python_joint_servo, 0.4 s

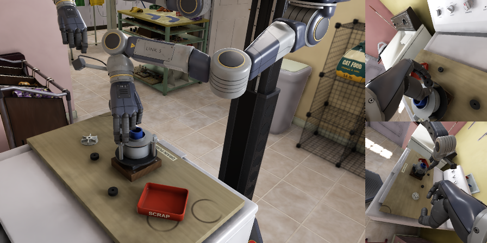R joints 68 94 -84 75 126 -84 -70, 480 -326 273, 0 0 -100, 22 98 0, 16, tips 17 25 107, 17 68 108, 6 43 74, -10 40 66, -22 39 60. L joints -9 73 -76 56 36 -112 119, 556 2 148, 0 0 -100, -46 -89 0, 18, tips 15 -30 124, 24 -63 126, 6 -63 125, -10 -43 56, -22 -42 51. Torso joints 723. Base. Camera 913 550 567, -64 -59 -49, -71 70 7
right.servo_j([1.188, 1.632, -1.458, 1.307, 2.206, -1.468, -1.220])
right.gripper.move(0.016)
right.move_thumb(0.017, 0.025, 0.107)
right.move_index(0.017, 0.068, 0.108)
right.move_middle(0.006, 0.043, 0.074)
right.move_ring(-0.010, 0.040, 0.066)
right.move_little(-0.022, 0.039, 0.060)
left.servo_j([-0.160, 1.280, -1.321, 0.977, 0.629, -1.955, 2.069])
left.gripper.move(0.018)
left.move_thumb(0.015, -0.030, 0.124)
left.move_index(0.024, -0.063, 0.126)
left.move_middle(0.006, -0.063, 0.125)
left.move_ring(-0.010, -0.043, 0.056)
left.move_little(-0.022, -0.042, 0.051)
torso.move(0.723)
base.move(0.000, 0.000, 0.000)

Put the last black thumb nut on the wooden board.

right.servo_j([1.189, 1.632, -1.458, 1.306, 2.206, -1.469, -1.221])
right.move_middle(0.006, 0.043, 0.075)
right.move_ring(-0.011, 0.040, 0.066)
right.move_little(-0.021, 0.039, 0.060)
left.servo_j([-0.161, 1.284, -1.319, 0.976, 0.632, -1.959, 2.064])
left.gripper.move(0.003)
left.move_thumb(0.016, -0.037, 0.123)
left.move_index(0.023, -0.060, 0.125)
left.move_middle(0.006, -0.060, 0.124)
left.move_ring(-0.010, -0.043, 0.057)
left.move_little(-0.021, -0.042, 0.052)
